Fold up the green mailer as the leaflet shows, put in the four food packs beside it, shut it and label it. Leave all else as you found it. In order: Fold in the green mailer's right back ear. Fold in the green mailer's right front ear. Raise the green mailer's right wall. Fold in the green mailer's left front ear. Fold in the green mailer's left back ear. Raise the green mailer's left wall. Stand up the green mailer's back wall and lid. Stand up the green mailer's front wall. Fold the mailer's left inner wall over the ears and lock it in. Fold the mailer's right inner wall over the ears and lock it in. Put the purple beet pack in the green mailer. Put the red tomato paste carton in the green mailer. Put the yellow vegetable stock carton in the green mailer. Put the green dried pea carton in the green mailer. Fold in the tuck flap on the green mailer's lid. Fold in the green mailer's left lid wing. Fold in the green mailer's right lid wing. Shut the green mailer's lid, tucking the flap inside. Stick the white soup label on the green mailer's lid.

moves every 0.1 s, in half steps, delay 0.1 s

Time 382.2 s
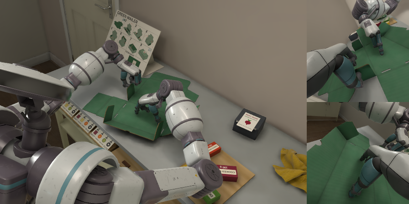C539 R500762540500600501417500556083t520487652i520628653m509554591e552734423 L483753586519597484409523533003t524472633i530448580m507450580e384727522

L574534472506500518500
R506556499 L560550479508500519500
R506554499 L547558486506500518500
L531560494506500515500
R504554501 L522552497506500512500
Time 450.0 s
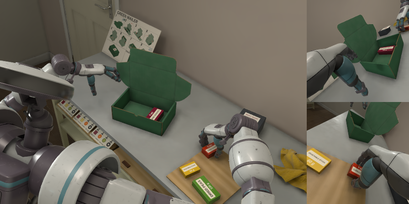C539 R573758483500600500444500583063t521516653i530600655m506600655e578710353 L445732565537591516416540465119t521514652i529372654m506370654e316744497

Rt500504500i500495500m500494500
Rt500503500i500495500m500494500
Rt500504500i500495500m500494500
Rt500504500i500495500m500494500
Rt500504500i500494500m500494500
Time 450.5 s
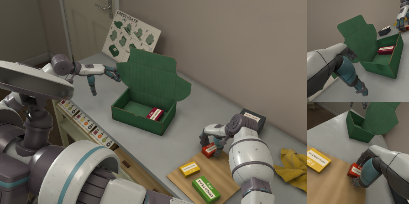C539 R573758483500600500444500583049t521522653i530592655m506590655e578710353 L445732565537591516416540465119t521514652i529372654m506370654e316744497

Rt500504500i500494500m500499500
Rt500499500i500494500
Rt500503499i500498499m500497499
Rt501508499i500496499m500496499
Rt501513498i500495498m500495498
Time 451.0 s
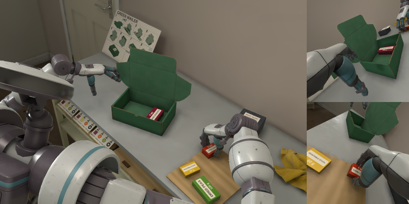C539 R573758483500600500444500583045t521522653i530587655m506588655e578710353 L445732565537591516416540465119t521514652i529372654m506370654e316744497

Rt501513499i500494499
Ri500493499m500495499
R500480500t500512498
R500454500500498500500
R499418502e509472505
R494390501500496500500e511466512
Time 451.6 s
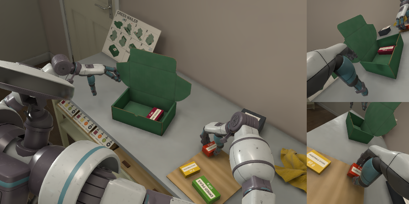C539 R573754483500600500444500583042t522525653i530587655m506587655e578709353 L445732565537591516416540465119t521514652i529372654m506370654e316744497

R471390520500492500500
R436418548500488500500
R408456570500484500500
R395482580500484500500
R390496584500484500500e488530605
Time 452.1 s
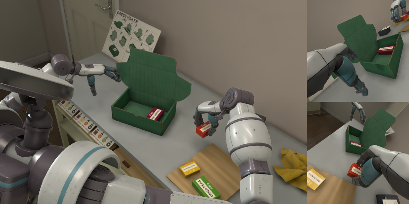C539 R561731492500600500437500578042t521524653i530587655m505587655e580708366 L445732565537591516416540465119t521514652i529372654m506370654e316744497

R390498581500484500500e484526607
R390498581502484501500e477524609
R390500581502484501500
R391498582502484501500
R391500582502484501500
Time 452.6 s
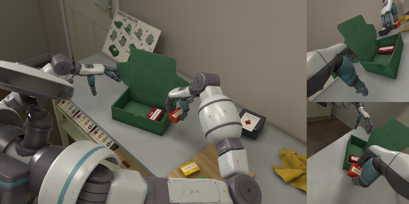C539 R531730513500600500426500567042t521524653i530587655m505587655e574715396 L445732565537592516416540465119t521514652i529372654m506370654e316744497

R391498582502484501500
R390498581501484498500e451502609
R390498581501484498500e445496607
R392500580502484501500e439498602
R405522570502486501500e440508585
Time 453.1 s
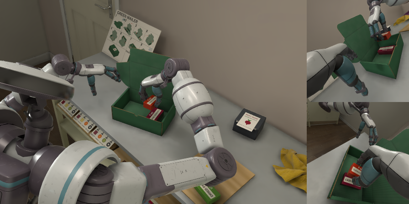C539 R501730535500600500417500555042t521524653i530587655m505587655e560717427 L445732565537592516416540465119t521514652i529372654m506370654e316744497

R424554557503488500500e448522556
R455578533503490500500
R483586512
R500584500502498501500
R502572497
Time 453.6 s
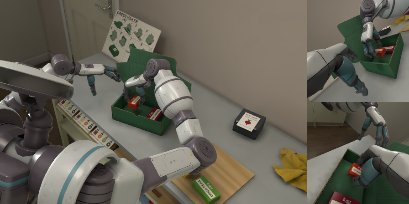C539 R484745548500600500411500546042t521524653i530587655m505587655e547723440 L445732565537591516416540465119t521514652i529372654m506370654e316744497

R501556498
R500542500
R500522500
hold
hold
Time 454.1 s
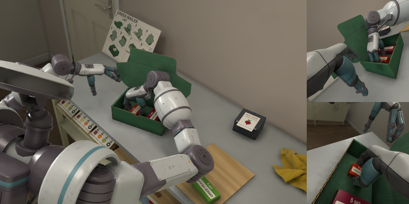C539 R484759548500600500411500546042t521524653i530587655m505587655e546730437 L445732565537591516416540465119t521514652i529372654m506370654e316744497

hold
hold
R502502501
R500504500
R500504500
hold
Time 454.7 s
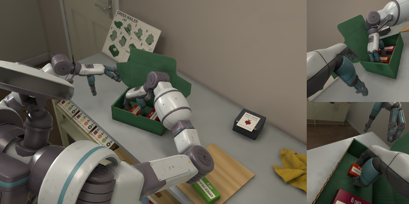C539 R484759548500600501411500546042t521525653i530587655m505587655e546730436 L445732565537591516416540465119t521514652i529372654m506370654e316744497

hold
R500502500t501510499
Rt500505499i500497499m500498499
Rt500500499i500501500m500501500
Rt500499500
Ri500501500m500501500
R500498500t500499500i500501500m500501500
R500478500t500499500i500502500m500502500
R500450500t500495500i500506500m500506500e511472509
R501414498500502500500t500492500i500510500m500510500
R507394491500506500500t500490501i500511500m500511500
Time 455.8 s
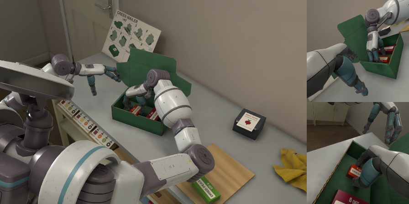C539 R484754548500600501411500546050t521521653i530591655m505591655e547728437 L445732565537591516416540465119t521514652i529372654m506370654e316744497

R527404460500510500500t500494501
R547432428498514499500t500498500
R565466403497518500500t500501500
R573490392499518502500e568500386
R574500388499518502500e567500372
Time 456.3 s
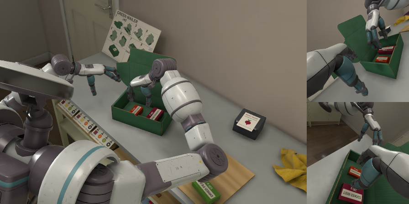C539 R493734535501600501417500555069t521512653i530602655m505602655e558720427 L445732565538591516416541465119t521514652i529372654m506370654e316744497

R573502387499518502500e558494370
R573502389497518500500
R573502389497518500500
R573502389497518500500
R573502389497518500500
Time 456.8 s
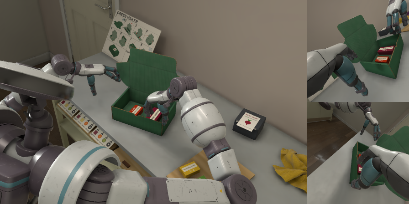C539 R513733505501600501427500569069t521513654i530602655m505602655e574718392 L445732565538591516416541465119t521514652i529372654m506370654e316744497

R573500389497518500500
R571500388499518502500e515428346
R569500394499516502500e508412345
R567500397497516500500
R563510405497516500500
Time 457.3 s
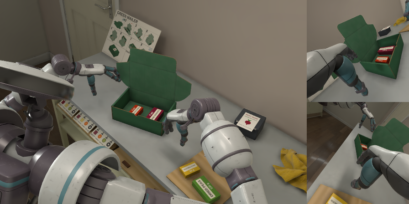C539 R533733476500600501440499580069t521513654i530602655m505602655e580702350 L445732565538591516416541465119t521514652i529372654m506370654e316744497

R558520411498516499500
R544534432500514500500
R524544463499510502500
R510540487499506502500
R504522498
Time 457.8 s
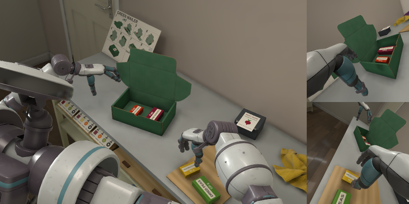C539 R546740456500600500451500587069t521513654i530602655m505602655e576676324 L445732565538591516416541465119t521514652i529372654m506370654e316744497

hold
hold
hold
hold
hold
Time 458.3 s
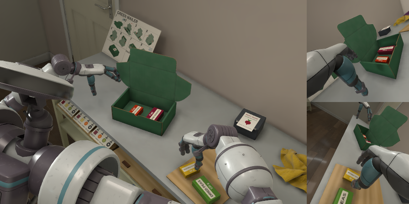C539 R546743455500600500452500588069t521513654i530602655m505602655e576676323 L445732565537591516416541465119t521514652i529372654m506370654e316744497

hold
hold
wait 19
R499522502500502500500
R499544502500506500500
R499554502
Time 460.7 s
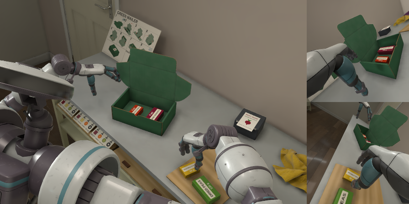C539 R546744456500600500452500588069t521513654i530602655m505602655e576677323 L445732565537591516416541465119t521514652i529372654m506370654e316744497

R500552500
R500548500
R498540499
R500524500
hold
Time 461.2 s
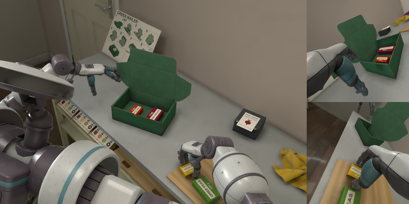C539 R546757456500600500454500589069t521513654i530602655m505602655e576681325 L445732565537591516416540465119t521514652i529372654m506370654e316744497

hold
hold
Rt500502500i500498500m500497500
R500502500t500504500i500495500m500494500
Rt500504500
Rt500504500i500495500m500494500
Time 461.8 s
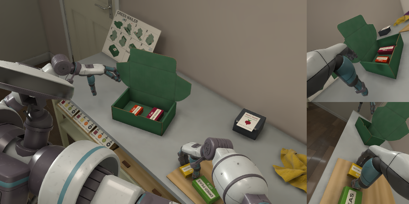C539 R546759456500600500454500589063t521515654i530599655m505598655e576681325 L445732565537591516416540465119t521514652i529372654m506370654e316744497

Rt500504500i500495500m500494500
Rt500504500i500495500m500494500
Rt500504500i500494500m500494500
Rt500505500i500494500m500494500
Rt500505500i500494500m500494500
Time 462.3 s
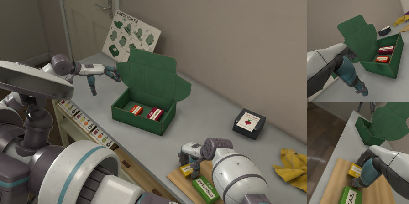C539 R546759456500600500454500589049t521521654i530591655m505590655e576681325 L445732565537591516416540465119t521514652i529372654m506370654e316744497

Rt500500499i500494499m500500499
Rt500504499i500498499m500498499
Rt500510498i500497499m501497498
R500498500t501515498i500495499m501495499
R500480500i500493499
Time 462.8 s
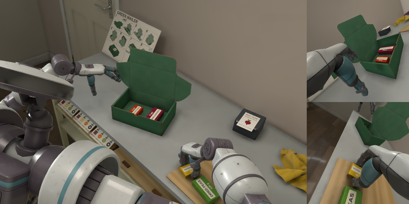C539 R546759456500600500454500589046t521522653i530588654m506588655e576681325 L445732565537591516416540465119t521514652i529372654m506370654e316744497

R500454500m500494499
R499420502501498498500
R496394505501496498500m500494498
R480394528500492500500
R461416561499486502500e523588574
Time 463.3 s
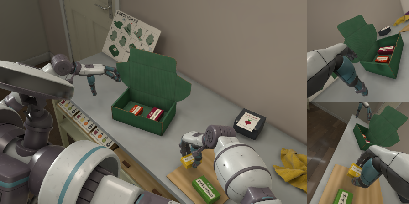C539 R545740457501600501452500588044t522523653i530587655m506587655e576677323 L445732565537591516416541465119t521514652i529372654m506370654e316744497

R450454583499484502500e524622614
R445482592498484499500e518620632
R440498595500484500500e506608643
R433500603500484500500e497590654
R428500609500482500500
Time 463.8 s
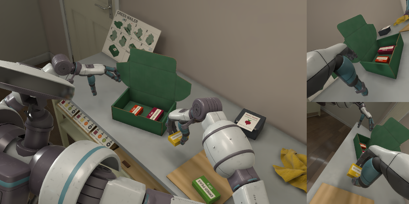C539 R531731479500600500440500580044t522523653i530587655m506587655e580703352 L445732565537592516416540465119t521514652i529372654m506370654e316744497

R426500612501480498500
R427500611501480498500
R427500611500482500500
R427500611502482501500
R427500611503482500500e455510633
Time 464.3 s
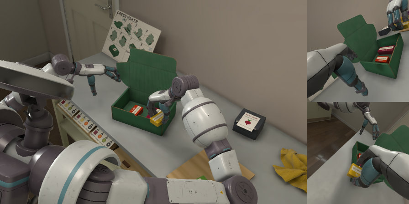C539 R511731509500600499427501568044t522523653i530587655m506587655e573719394 L445732565537592516416540465119t521514652i529372654m506370654e316744497

R430500610503482500500e450500627
R430500610503482500500
R431506609503482500500
R433520603503482500500
R446538587503484500500
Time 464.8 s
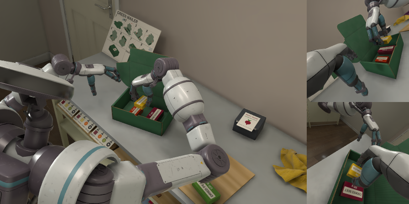C539 R491732538500600499416501554044t522523653i530587655m506587655e557720429 L445732565537592516416540465119t521514652i529372654m506370654e316744497

R468566553502488501500
R487578523502492501500
R499572504503496500500
R503552500
R501540498e502512488
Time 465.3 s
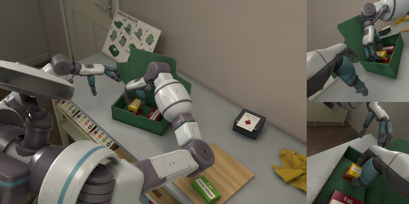C539 R485749549501600500411501546044t522523653i530587655m506587655e546725440 L445732565537591516416540465119t521514652i529372654m506370654e316744497

R501528498
R501514498
hold
hold
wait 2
Rt500506499i500497499m500497499
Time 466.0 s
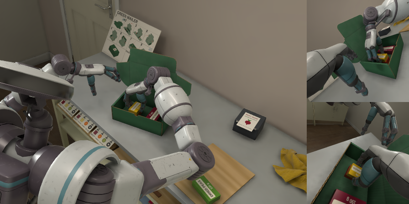C539 R484753548501600501411500546044t522523653i530587654m506587654e546727438 L445732565537591516416541465119t521514652i529372654m506370654e316744497

R502504501t500501500i500499500m500499500
Rt500499500i500501500m500501500
hold
R501504498t500499500i500501500m500501500
R501500498i500502500m500502500
R501478498500504500500t500496500i500506500m500506500
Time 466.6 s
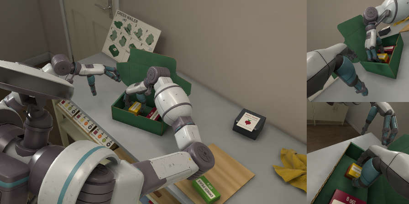C539 R484753549501600500411500546049t522520653i530589654m506589655e546727438 L445732565537591516416540465119t521514652i529372654m506370654e316744497

R502448497500510500500t500493500i500511500m500511500
R512418482498522499500t500491500i500512500m500512500
R525408459497532500500t500490500i500511500m500512500
R549432426499544502500t500494500m500507500
R565470399497552500500t500498500
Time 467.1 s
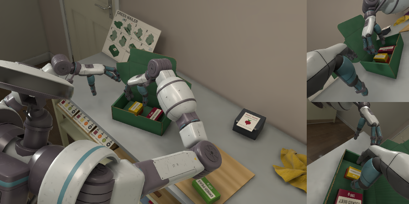C539 R488736543501600500422501562075t521509653i530604655m506605655e552722435 L445732565538591516416541465119t521514652i529372654m506370654e316744497

R572494384497554500500t500501500e574500365
R574500382497554500500e568494360
R572500384496554502500e558490360
R571500385496554502500
R571500385496554499500
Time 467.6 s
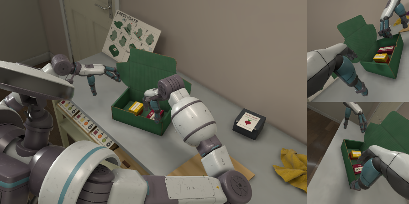C539 R508734512499600498463502593076t521509653i530606655m506606655e570721401 L445732565538591516416541465119t521514652i529372654m506370654e316744497

R572502384496554499500
R572500384494554501500
R574500385494554501500
R574500385496554499500e512420356
R573500387496552499500
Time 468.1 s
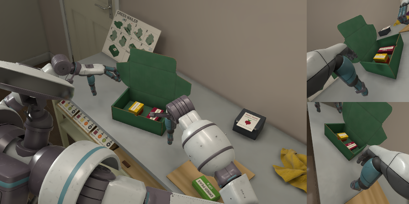C539 R528734481497600496513504599076t521509653i530606655m506606655e579710362 L445732565538591516416541465119t521514652i529372654m506370654e316744497

R567500390497550500500
R565502396497548500500
R564500400496548499500
R563500402496548499500
R563504399496548499500e457370409
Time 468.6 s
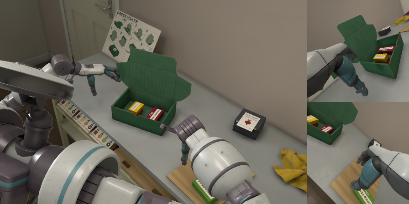C539 R546734452496600496556506583076t521509653i530606655m506606655e577680326 L445732565538591516416541465119t521514652i529372654m506370654e316744497

R564514397497552500500e450382422
R554526413497550500500
R534544448497540500500
R516544480497526500500
R505526497
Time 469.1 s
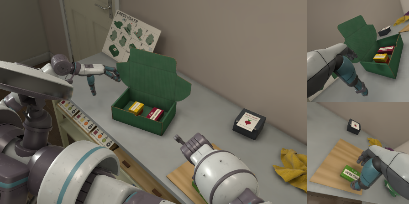C539 R559741431493600497585507552076t521509653i530606655m506606655e567654310 L445732565538591516416541465119t521514652i529372654m506370654e316744497

hold
hold
hold
hold
R502502501
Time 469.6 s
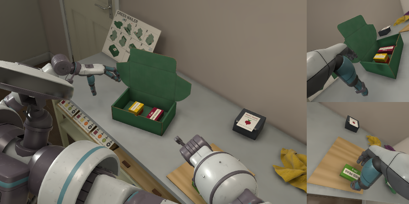C539 R560743431493600496586507550076t521509653i530606655m506606655e568656311 L445732565537591516416541465119t521514652i529372654m506370654e316744497

R502502501
hold
R500500500
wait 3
R503522500500502500500t500499500i500502500m500501500
R503542500t500497500i500504500m500504500
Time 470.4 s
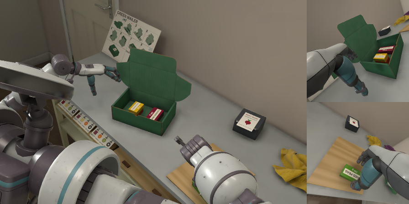C539 R560743431494600496586507550076t521509653i530606655m506606655e568656311 L445732565537591516416540465119t521514652i529372654m506370654e316744497

R503552500
R500552500m500502500
R500548500
R500540500
R500522500
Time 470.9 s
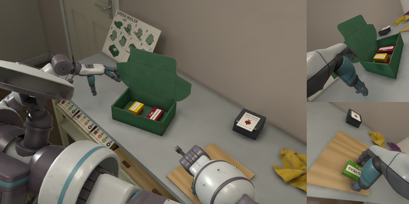C539 R560757431493600496586508550083t521507653i530610655m506610655e571661314 L445732565537591516416540465119t521514652i529372654m506370654e316744497

R500506500
R500500500
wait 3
Rt500503500i500497500m500497500
R500502500t500506500i500495500m500495500
Ri500495500m500495500
Rt500505500i500495500m500495500
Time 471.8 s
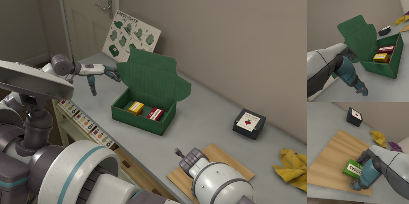C539 R560759431494600496586507550075t521510653i530606655m506606655e571663315 L445732565537591516416540465119t521514652i529372654m506370654e316744497

Rt500504500i500495500m500495500
Rt500504500i500495500m500495500
Rt500504500i500495500m500495500
Rt500504500i500495500m500495500
Rt500504500i500495500m500495500
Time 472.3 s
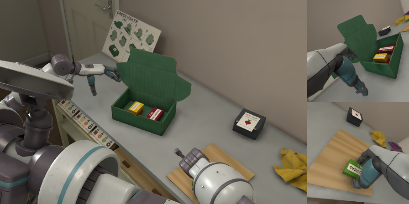C539 R560759431494600496586507550062t522517653i530598655m506599655e571663315 L445732565537591516416540465119t521514652i529372654m506370654e316744497

Rt500504500i500495500m500494500
Rt500504500i500495500m500494500
Rt500502500i500499500m500499500
Rt500507499i500497499m500499499
Rt500512499i500495499m500498499
Ri499494499m500497499
Rt501512499i499492499m500494499
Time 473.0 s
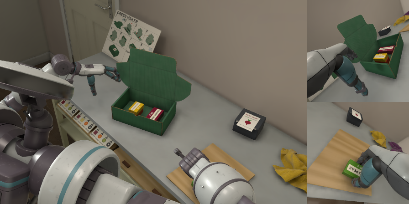C539 R560759431494600496586507550054t521520653i530594654m506595655e571663315 L445732565537591516416540465119t521514652i529372654m506370654e316744497

hold
hold
Ri500492499
R498498499
hold
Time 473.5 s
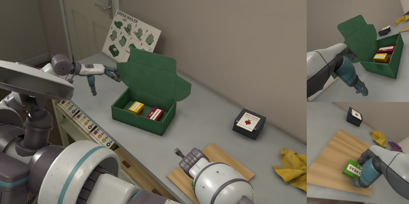C539 R560759431493600496586508550053t522520653i530594654m505594655e571663315 L445732565537591516416540465119t521514652i529372654m506370654e316744497

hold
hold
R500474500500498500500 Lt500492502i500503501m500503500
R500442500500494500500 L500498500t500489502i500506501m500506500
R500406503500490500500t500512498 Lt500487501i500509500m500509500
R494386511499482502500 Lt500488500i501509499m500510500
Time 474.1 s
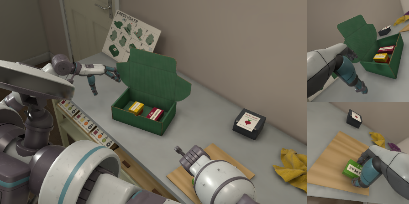C539 R560753431494600496586507551053t522520653i530594654m505594655e570659313 L445732565537591516416540465113t521507653i529375655m506373654e316744497

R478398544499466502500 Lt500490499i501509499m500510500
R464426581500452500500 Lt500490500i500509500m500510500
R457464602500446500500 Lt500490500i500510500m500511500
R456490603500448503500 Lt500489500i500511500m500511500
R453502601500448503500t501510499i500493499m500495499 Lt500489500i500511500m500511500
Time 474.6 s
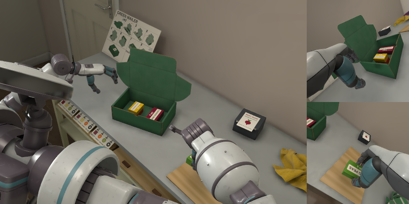C539 R553731445496600494564508577048t522524653i530591654m505592654e573666318 L445732565537591516416540465079t522490653i530392654m506389654e316744497

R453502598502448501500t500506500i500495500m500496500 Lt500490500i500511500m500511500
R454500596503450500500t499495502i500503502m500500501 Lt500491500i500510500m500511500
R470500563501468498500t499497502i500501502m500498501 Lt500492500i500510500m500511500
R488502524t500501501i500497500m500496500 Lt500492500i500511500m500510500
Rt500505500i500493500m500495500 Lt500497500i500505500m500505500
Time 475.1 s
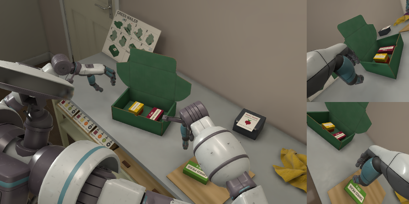C539 R542731469498600492526508596037t521530653i529587655m506588655e579698343 L445732565537592516416540465046t522475653i530409654m506407655e316744497

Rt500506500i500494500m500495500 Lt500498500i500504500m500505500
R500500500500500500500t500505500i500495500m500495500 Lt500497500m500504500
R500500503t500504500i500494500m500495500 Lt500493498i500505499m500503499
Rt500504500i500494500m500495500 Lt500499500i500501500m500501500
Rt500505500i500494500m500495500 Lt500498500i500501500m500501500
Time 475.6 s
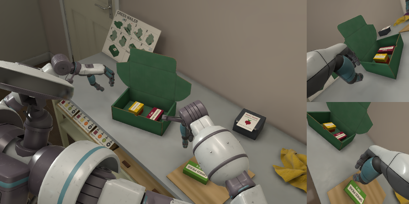C539 R542731470498600492525508596020t522537653i529577655m506579655e579699344 L445732565537591516416540465031t522468653i530417654m506416654e316744497

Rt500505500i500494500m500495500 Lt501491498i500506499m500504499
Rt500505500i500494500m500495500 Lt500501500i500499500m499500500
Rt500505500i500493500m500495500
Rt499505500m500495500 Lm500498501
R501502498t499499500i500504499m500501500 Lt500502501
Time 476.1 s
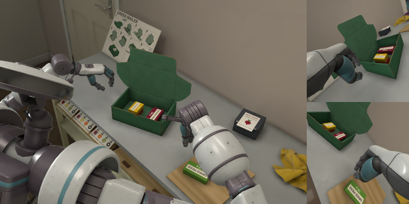C539 R542731470498600492525508596005t522544654i529568655m506571655e579699344 L445732565537591516416540465028t522466652i530418654m505417654e316744497

R508504486501508498500t500494500i500513501m500506500
R517508475504514498500t500490500i500515501m500510500
R522512469504518498500t500489500i500511500m500511500
R523514467504518498500t500489500i500509499m500511500
R523514467504518498500t500489500i500510499m500511500
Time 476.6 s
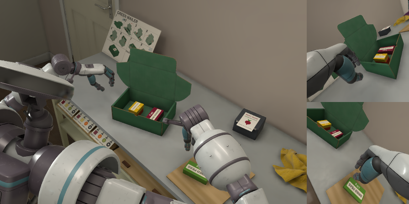C539 R545733465499600494534506594022t521537654i529580656m506579655e579693337 L445732565537591516416541465031t521468653i530417654m506416655e316744497

R523512467504520498500t500489500i500511500m500511500
R523514467504520498500t500489500i500511500m500511500
R521516468504518498500t500489500i500511500m500511500
R520524472504516498500t500489500i500511500m500510500
R517530478503512500500t500489500i500511500m500510500
